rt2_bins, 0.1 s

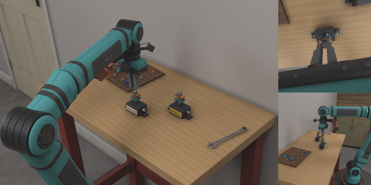R 367 148 120, 0 1 -100, 16 -99 -1, 12. Camera -361 -1001 957, 46 71 -54, 81 -59 -8

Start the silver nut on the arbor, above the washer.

0 128 128 128 128 128 128 255
